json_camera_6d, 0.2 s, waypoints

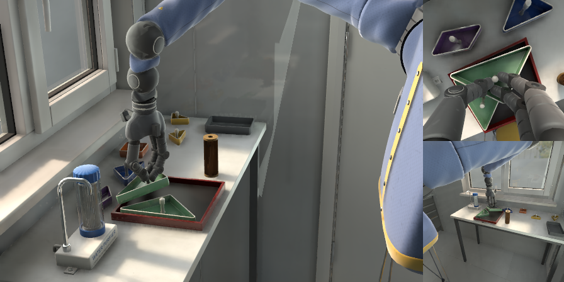R -167 84 1564, -1 90 43, 68 -31 66, 0, tips 0 -11 176, 15 17 178, -15 4 176. Base. Camera 746, -2 -93 -37
{"arm": {"position": [-0.167, 0.084, 1.564], "rotation": [-0.729, -0.302, 0.614, 0.684, -0.310, 0.660], "gripper": 0.000, "thumb": [0.000, -0.011, 0.176], "index": [0.015, 0.017, 0.178], "middle": [-0.015, 0.004, 0.176]}, "base": [0.000, 0.000, 0.000]}

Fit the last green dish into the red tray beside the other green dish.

{"arm": {"position": [-0.167, 0.086, 1.564], "rotation": [-0.743, -0.344, 0.574, 0.666, -0.309, 0.678], "gripper": 0.000, "thumb": [0.000, -0.003, 0.173], "index": [0.015, 0.004, 0.173], "middle": [-0.015, 0.003, 0.175]}, "base": [0.000, 0.000, 0.000]}
